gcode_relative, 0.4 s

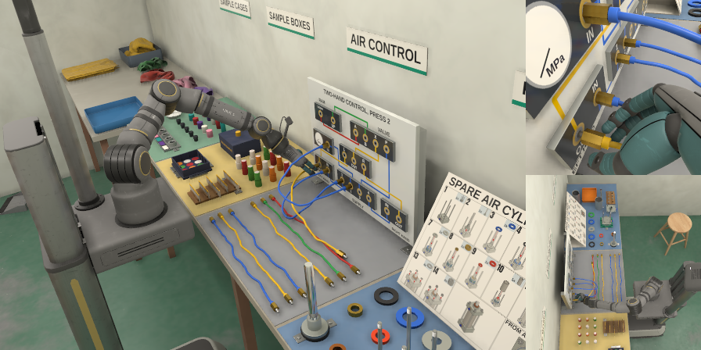R 627 22 88, 68 16 -72, -4 -97 -26, 22, tips 13 22 105, 18 57 106, 3 56 105. Base. Camera -82 -1285 881, 33 81 -48, 89 -44 -12

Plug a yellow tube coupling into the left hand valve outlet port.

G91 G1 X-5.1 Y-0.1 Z-0.7 A11.0 B-15.7 C-8.2 S21.9
